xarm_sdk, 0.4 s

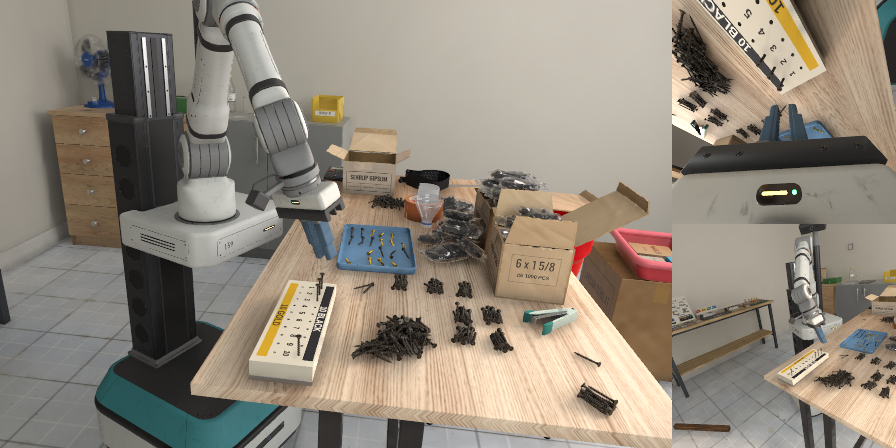R 557 -216 93, 22 27 -94, -97 15 -18, 12. Base. Camera 969 -876 412, -48 81 -33, 85 52 4
arm.set_servo_cartesian([557.5, -216.4, 93.0, -169.0, 17.1, -95.5])
arm.set_gripper_position(96)
base.move(0.0, 0.0, 0.0)

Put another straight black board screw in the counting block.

arm.set_servo_cartesian([546.4, -124.9, 82.9, -167.7, 1.9, -86.6])
base.move(-0.2, 0.0, 0.0)
